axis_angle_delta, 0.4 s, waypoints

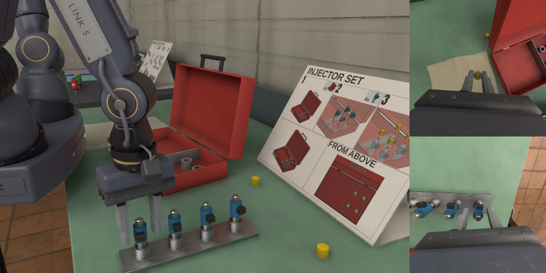R 333 -363 58, -1 0 -100, -93 -38 1, 42. L 322 308 185, 50 -5 -87, -10 -100 0, 18. Base. Camera 364 -840 382, 15 93 -33, 99 -17 -1

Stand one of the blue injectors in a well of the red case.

right position: 0.0 0.0 0.0; gripper: 1.3
left gripper: 1.0
base: 0.0 0.0 0.0
